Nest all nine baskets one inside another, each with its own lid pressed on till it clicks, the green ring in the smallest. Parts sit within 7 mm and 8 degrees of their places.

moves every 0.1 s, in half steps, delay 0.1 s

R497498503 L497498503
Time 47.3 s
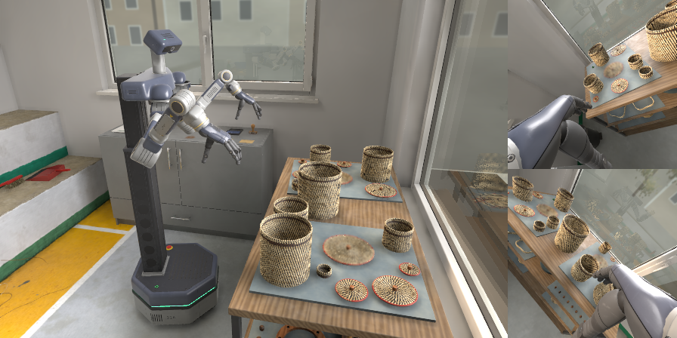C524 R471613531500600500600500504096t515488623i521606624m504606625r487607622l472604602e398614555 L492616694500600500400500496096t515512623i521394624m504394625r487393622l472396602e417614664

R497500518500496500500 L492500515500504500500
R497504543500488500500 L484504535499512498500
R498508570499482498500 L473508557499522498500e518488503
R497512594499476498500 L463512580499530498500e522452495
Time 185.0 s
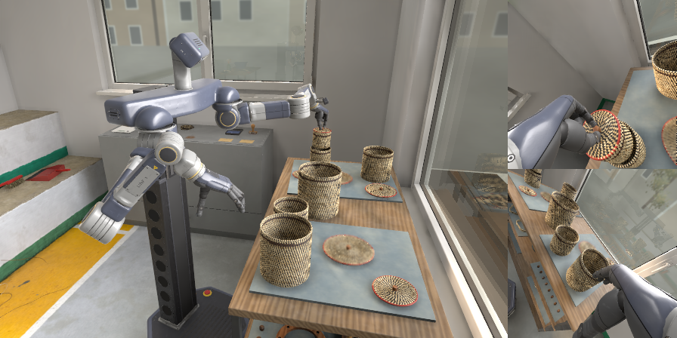C524 R475625466503600501596497528096t515488623i521606624m504606625r487607622l472604602e395629454 L590634700505600502425505434000t515463624i516440625m507455563r490457556l478458551e546585609

L496520500
L496512500
L498502500
hold
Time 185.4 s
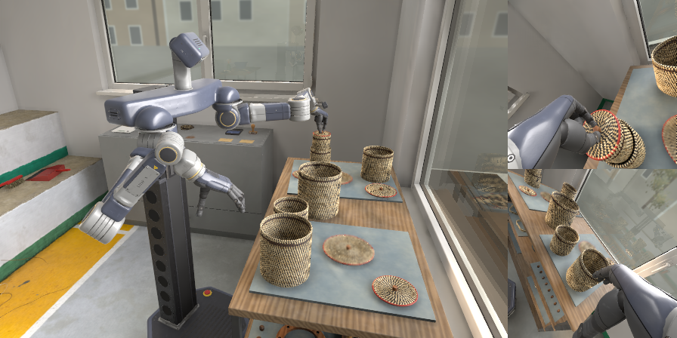C524 R475625466503600501596497528096t515488623i521606624m504606625r487607622l472604602e395629454 L590637700506600503425506434000t515463624i516440625m507455563r490457556l478458551e546587609

hold
hold
hold
hold
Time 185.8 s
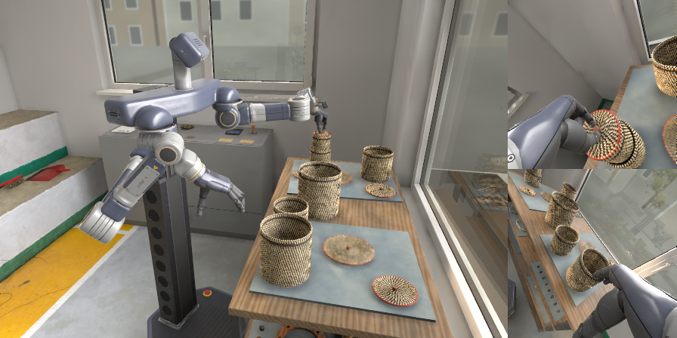C524 R475625466503600501596497528096t515488623i521606624m504606625r487607622l472604602e395629454 L590637700506600503425506434000t515463624i516440625m507455563r490457556l478458551e546587609

L496518500e500504498
L496542498e502516502
L496562498e502530502
L498568500e502534502
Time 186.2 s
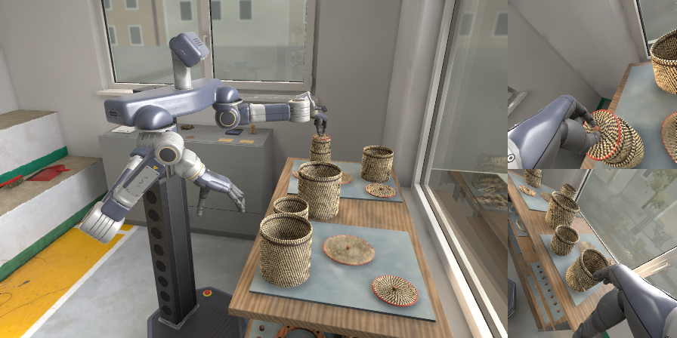C524 R475625466503600501596497528096t515488623i521606624m504606625r487607622l472604602e395629455 L590645699506600503425506434000t515463624i516440625m507455563r490457556l478458551e547590609

L498562500e500532504
L498546500
L496532500
L496520500
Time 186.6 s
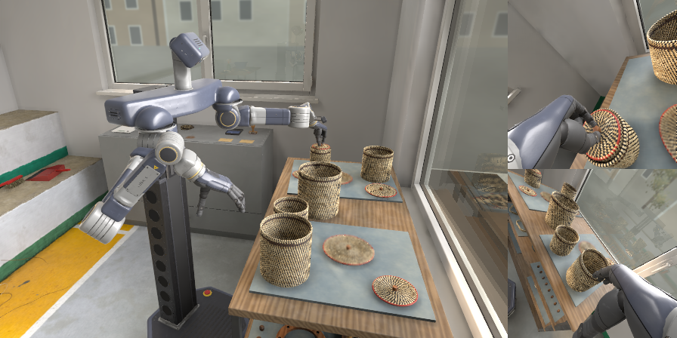C524 R476625466503600501596497528096t515488623i521606624m504606625r487607622l472604602e395629454 L590657700505600503425506434000t515463624i516440625m507455563r490457556l478458551e546596610

L496516498
L496516498
L498510500
L498504500t502490497i502510497
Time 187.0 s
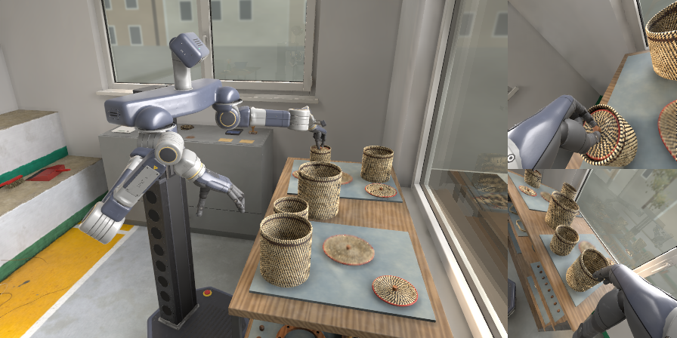C524 R475625466503600501596497528096t515488623i521606624m504606625r487607622l472604602e395629454 L590660699506600503425506434000t515463624i516440625m507455563r490457556l478458551e546598610

Lt501497499i501503499
Lt500501500i500499500
Lt500502500i500498500
L498496500t500503500i499497500
L498494500t500504500i499496500
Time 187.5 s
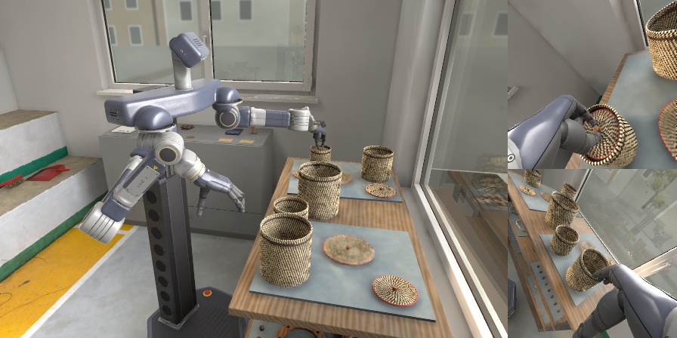C524 R475625466503600501596497528096t515488623i521606624m504606625r487607622l472604602e395629454 L590660699506600503425506434004t515465624i516438626m507455563r490457556l478458551e546598610

L498492500
L498486500t500504500i500499500m500501505r500502503l501502502
L498480500m500501504r500501503l500502505
L498474500m499501508r500502506l500501504
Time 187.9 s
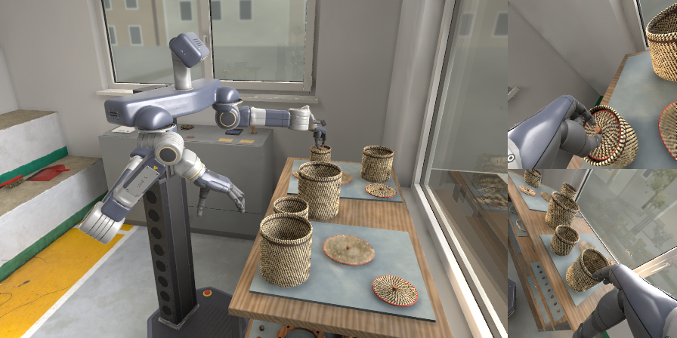C524 R475625466503600501596497528096t515488623i521606624m504606625r487607622l472604602e395629454 L590658699506600503425506434009t515470624i515435626m507456566r490458558l479460553e546597609

L498474500t500501500r500501503l500501503e502480502
L498480500r500500502l500500502
L496486500m500500502r500500502
L498492500m500500502l500500502
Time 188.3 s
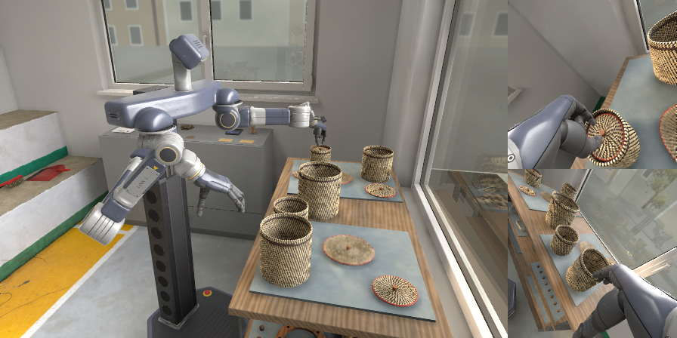C524 R475625466503600501596497528096t515488623i521606624m504606625r487607622l472604602e395629454 L590654699506600503425506434010t515471624i515435626m506457571r490459562l478460556e547594609

Lm500500502r500500502
Lm500500502r500500502l501500502
hold
L496496498t501504500i500497499
L485486485r500501501l500500501
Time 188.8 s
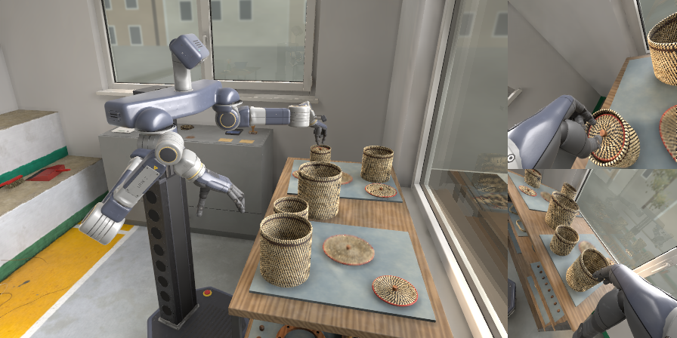C524 R475625466503600501596497528096t515488623i521606624m504606625r487607622l472604602e395629454 L590653699506600503425506434010t515471624i515435625m506457574r490459565l479460559e547594609

L473474469t500503500
L466472461502500502500i500499500r500501501
L468476463
L481486477e497484472
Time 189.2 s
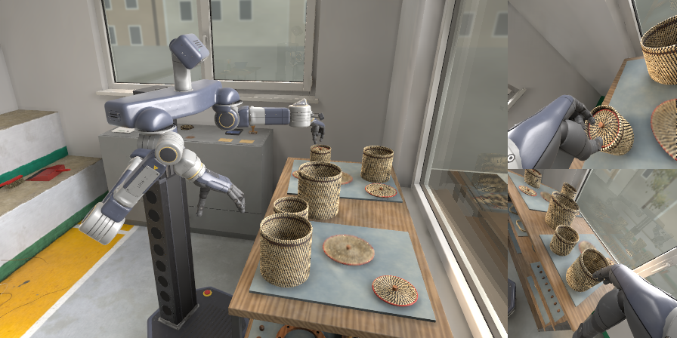C524 R475625466503600501596497528096t515488623i521606624m504606625r487607622l472604602e395629454 L584648692505600504425507434015t515474624i516432625m506457574r490460566l478461559e546591600

L492496492e500492494
Le500500500
hold
hold
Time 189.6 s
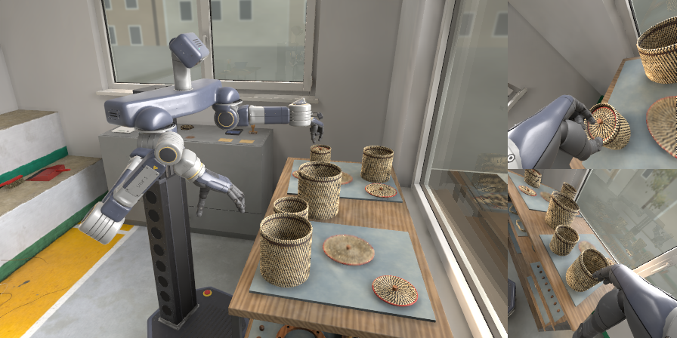C524 R475626466503600501596497528096t515488623i521606624m504606625r487607622l472604602e395629454 L583648691505600504425506434015t515474624i516432625m506457574r490460566l479460559e546590599

hold
L498498500t500504501i499494502
Lt500515502i499482502
Lt500528501i499470500
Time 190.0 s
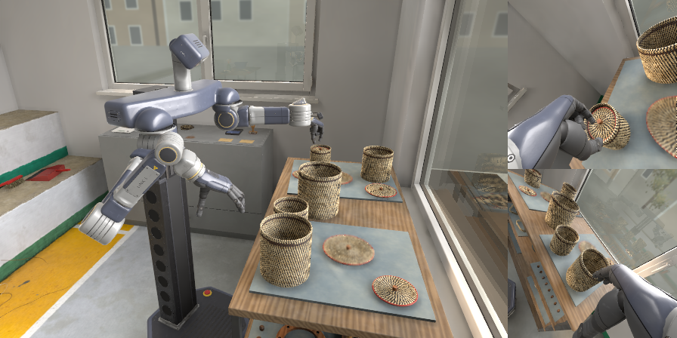C524 R475625466503600501596497528096t515488623i521606624m504606625r487607622l472604602e395629454 L583648691505600504425506434022t515479625i515426627m506457574r490460566l479460559e546590599

Lt500532498i500470497
Lt501525497i501479497
Lt500514497
hold
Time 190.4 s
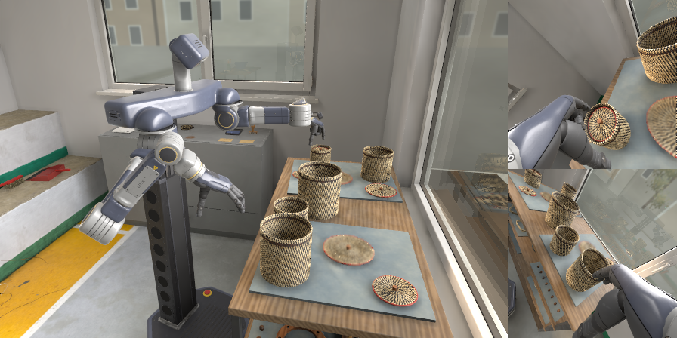C524 R475625466503600501596497528096t515488623i521606624m504606625r487607622l472604602e395629454 L583648691505600504425506434070t515511623i515395624m506457574r490460566l479460559e546590599

hold
L483506485t500496501i500509501
L469518465t500488502i500517500
L458534450t500488501i500516497e492510448
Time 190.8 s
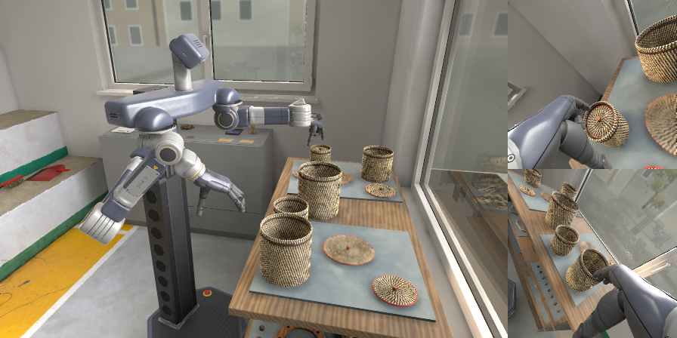C524 R475625466503600501596497528096t515488623i521606624m504606625r487607622l472604602e395629454 L580650687505600504425506434063t515508624i515404625m506457574r490460566l479460559e546591595

L452546440t500488499i500514488e490518442
L450558440t500490494i501512484e486528445
L452568446t500489488i501511487e484538447
L456574450t501488484i501510493e482544453
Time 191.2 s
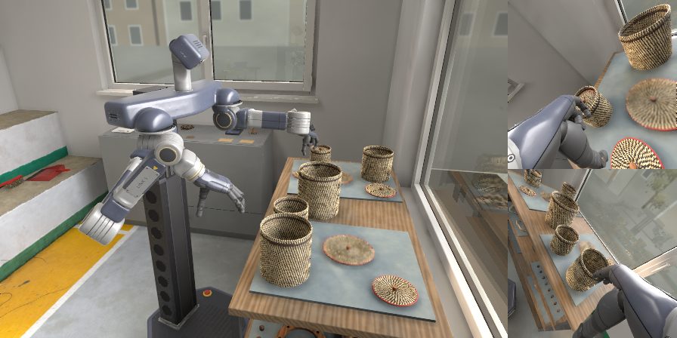C524 R475625466503600501596497528096t515488623i521606624m504606625r487607622l472604602e395629454 L570662674505600504425506434037t515492619i516422609m506457574r490460566l479460559e543597583

L462574455t501489487i501509498
L469562467t501488493i500505500
L477544477t501490497i501504500
L488524488t499500499i500503499
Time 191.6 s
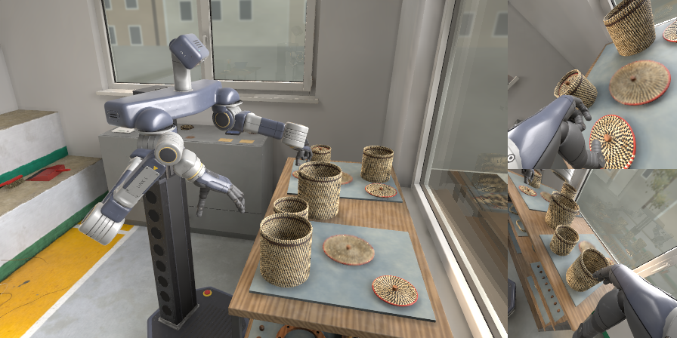C524 R475625466503600501596497528096t515488623i521606624m504606625r487607622l472604602e395629454 L563676667505600504425506434019t517478607i517430608m506457574r490460566l479460559e539606576

Lt500500499i501505498m500500498r500500498l500500498
Lt500500499i500501500m500500501r499500500l500501500
Lt501498500i500499501
Lt501497500r500500501
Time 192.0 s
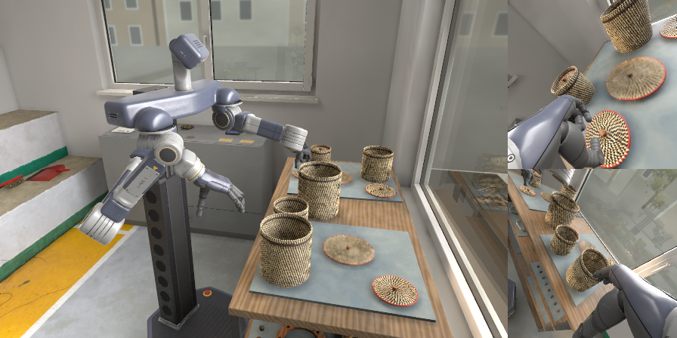C524 R475625466503600501596497528096t515488623i521606624m504606625r487607622l472604602e395629454 L563677666505600504425506434017t517477606i517433607m506457574r490460565l478461559e538607576

L498500500500498500500t500498500i500502500m500499499l501500500
Lt500497500i500499500m500499500
Li500499500
Lm500500501
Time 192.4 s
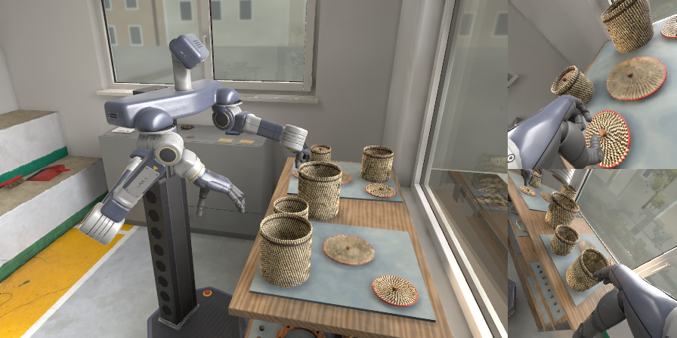C524 R475625466503600501596497528096t515488623i521606624m504606625r487607622l472604602e395629454 L563677666505600504426506433015t517474606i517432608m506456574r490460566l479461559e538607575

hold
L500500502
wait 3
L500516502
L500530502t500496500i500504500
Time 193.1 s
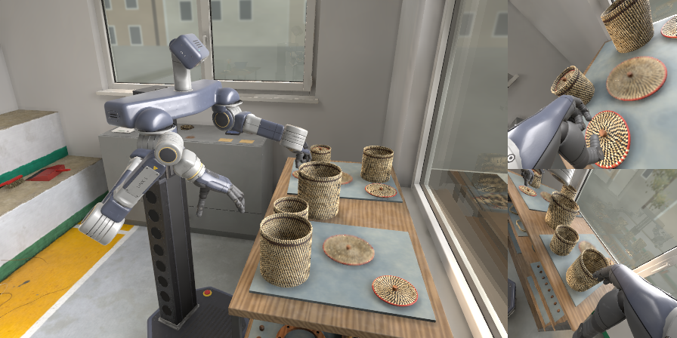C524 R475625466503600501596497528096t515488623i521606624m504606625r487607622l472604602e395629454 L563678666505600504426506433015t517474606i517432608m506456575r490460566l479461559e538608576

L498536502t500495500i500505500e498518506
L498534504
L500530502i501505500
L498524502i501505500
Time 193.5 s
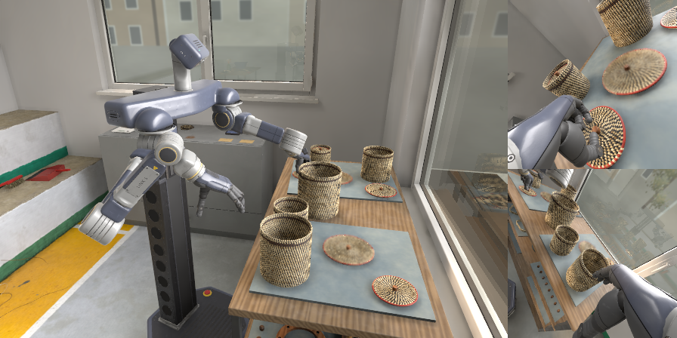C524 R475625466503600501596497528096t515488623i521606624m504606625r487607622l472604602e395629454 L563685666505600504426506433007t517469606i518437608m506456574r490460566l479461559e538612577

L498516500t500499500i500505500
Lt500498500i500505500
Lt500497501i500505500
Lt501497501i500501500
Lt501500500i501502499
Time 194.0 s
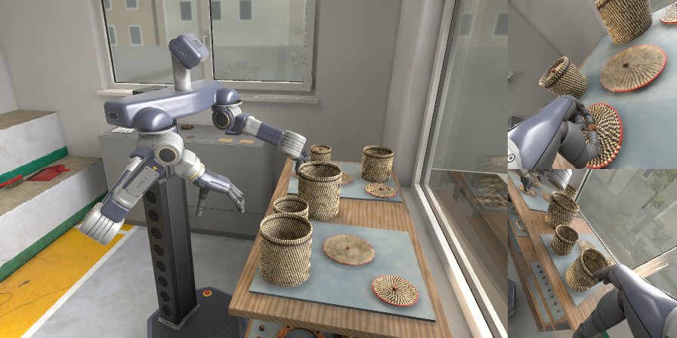C524 R475625466503600501596497528096t515488623i521606624m504606625r487607622l472604602e395629454 L563687666505600504426506433003t517467607i518441608m506456574r490460566l479461559e537614577

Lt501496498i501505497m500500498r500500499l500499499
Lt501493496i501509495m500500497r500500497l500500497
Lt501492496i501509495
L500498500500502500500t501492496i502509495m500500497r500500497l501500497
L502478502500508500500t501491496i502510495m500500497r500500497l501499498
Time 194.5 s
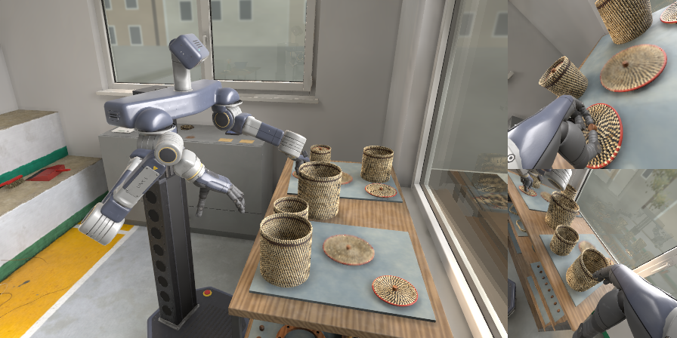C524 R475625466503600501596497528096t515488623i521606624m504606625r487607622l472604602e395629454 L563687666505600504426506433002t517466606i518442608m506456572r490460563l479461557e537614577

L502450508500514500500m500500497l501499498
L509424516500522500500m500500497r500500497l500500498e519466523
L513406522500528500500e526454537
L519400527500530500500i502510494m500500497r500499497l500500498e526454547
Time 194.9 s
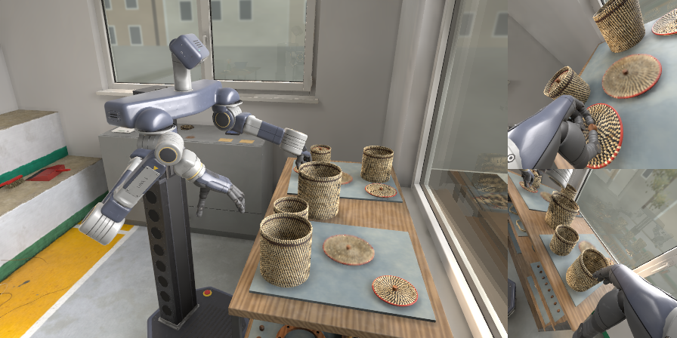C524 R475625466503600501596497528096t515488623i521606624m504606625r487607622l472604602e395629454 L565675668505600504418506444002t517466606i518442608m507456568r490460560l479460554e541608582

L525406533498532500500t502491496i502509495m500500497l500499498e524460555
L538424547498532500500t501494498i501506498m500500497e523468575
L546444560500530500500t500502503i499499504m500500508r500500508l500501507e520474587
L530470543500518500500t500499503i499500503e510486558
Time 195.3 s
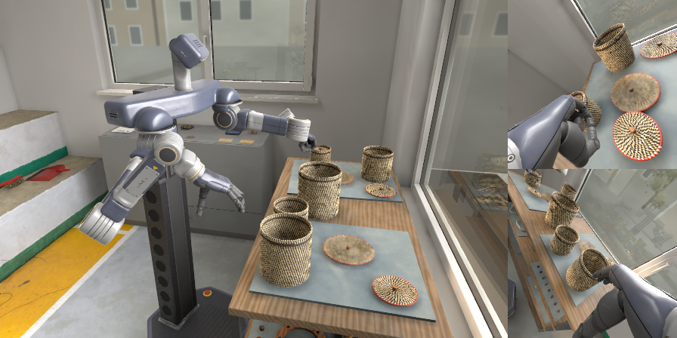C524 R475626466503600501596497528096t515488623i521606624m504606625r487607622l472604602e395629454 L572656677505600502407506465000t518460604i520450605m507456565r490459558l479460552e546600597

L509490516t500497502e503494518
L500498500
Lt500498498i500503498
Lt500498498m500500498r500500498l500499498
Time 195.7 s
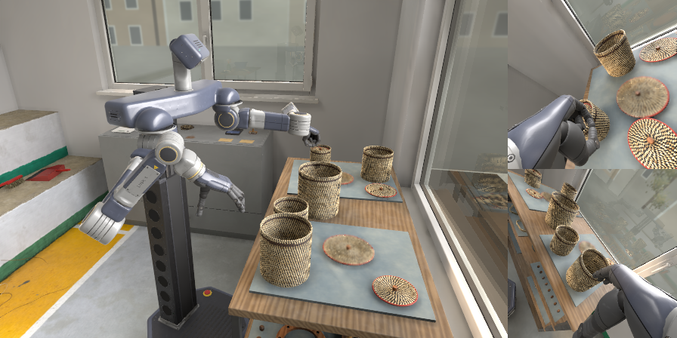C524 R475625466503600501596497528096t515488623i521606624m504606625r487607622l472604602e395629454 L575654681505600502405505470000t518460607i519448608m507456574r490459566l479461560e546600600

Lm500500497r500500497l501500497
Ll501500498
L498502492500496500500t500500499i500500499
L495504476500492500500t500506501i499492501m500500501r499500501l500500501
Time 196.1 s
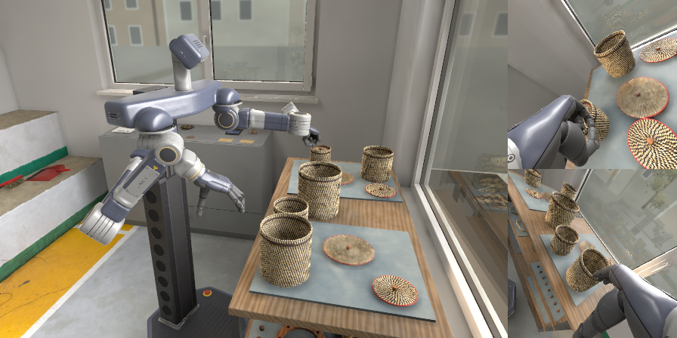C524 R475625466503600501596497528096t515488623i521606624m504606625r487607622l472604602e395629454 L575654680505600502405506469000t517460606i519449608m507456571r491459563l479461557e546600598

L492526458500486500500t500511499i498485500m499500502r499500502l500500502
L490558446500482500500t500513501i498485500e483526433
L492576442500480498500i499490500m500500502r500500502e477530429
L492578444500480500500t500505500l500500501
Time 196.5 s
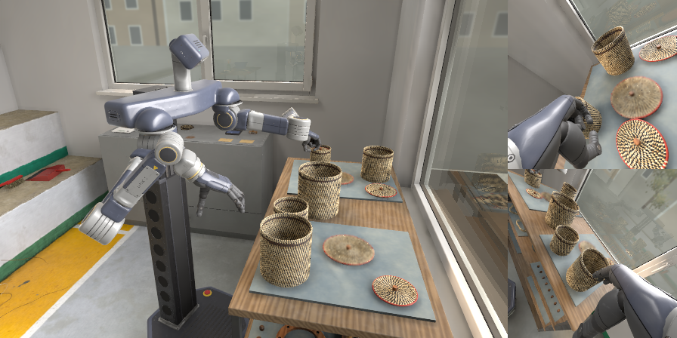C524 R475625466503600501596497528096t515488623i521606624m504606625r487607622l472604602e395629454 L574663671505600502409506459011t517471606i517435608m506456573r490460565l479461559e542605585

L492566454500482500500
L493550466500486500500m500500501
L495528480500492500500
hold
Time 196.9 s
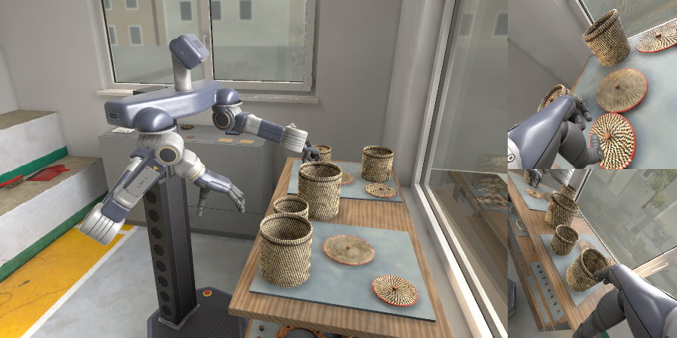C524 R475625466503600501596497528096t515488623i521606624m504606625r487607622l472604602e395629454 L573676661505600503415506448015t517474606i517432608m506456574r490460566l479461560e537610575

L498502500
hold
hold
L498514502
